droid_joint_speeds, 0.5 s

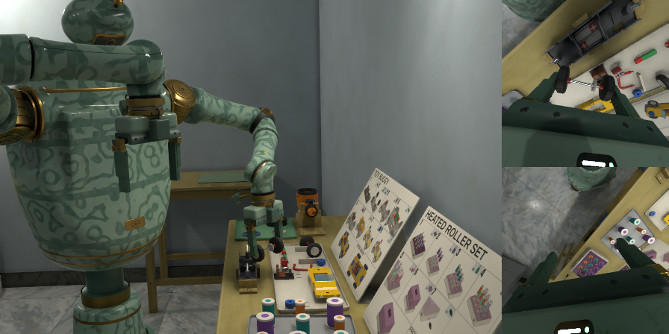R joints 118 38 -101 116 -104 104 -137, 387 -138 386, 0 0 -100, 0 100 0, 110. L joints 45 74 -79 128 78 -84 78, 293 328 104, 4 3 -100, 10 99 3, 91. Torso joints 405. Base. Camera 1130 -748 569, -62 76 -17, 78 63 -4

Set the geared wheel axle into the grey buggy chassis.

[0.00, 0.00, 0.00, -0.01, 0.00, 0.00, 0.00, 0.00, -0.40, 0.47, -0.27, 0.29, -0.82, 0.59, -1.35, 0.21, 0.000, 0.000, 0.000, 0.000]
